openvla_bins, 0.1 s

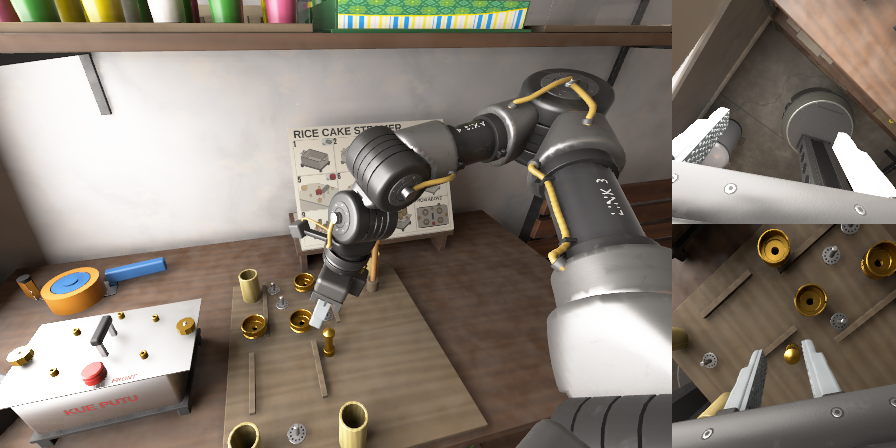R -26 150 542, -30 77 56, 25 -51 83, 38. L -502 251 88, 0 85 52, 76 -34 55, 110. Base. Head -34 32. Camera 541, 0 -85 -53

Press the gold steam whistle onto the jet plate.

131 133 130 127 126 128 88 128 128 128 128 128 128 255 128 128 128 128 128
